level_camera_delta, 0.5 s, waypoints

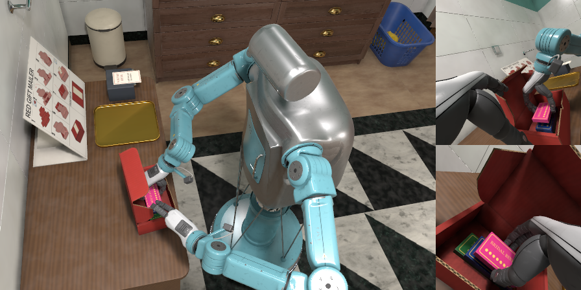R -130 1170 695, -2 100 0, -94 -2 -34, 48, tips 15 13 124, 21 76 125, 4 76 125. L -50 1064 555, -29 78 55, 75 54 -37, 96, tips 15 12 123, 22 -106 124, 4 -106 125. Base. Camera 1234, 7 78 62, 100 -8 0

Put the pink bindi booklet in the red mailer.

R499519502499500500486t501512499i500493499m500495499 L500500500t500499500i500500500m500500500 B500500500
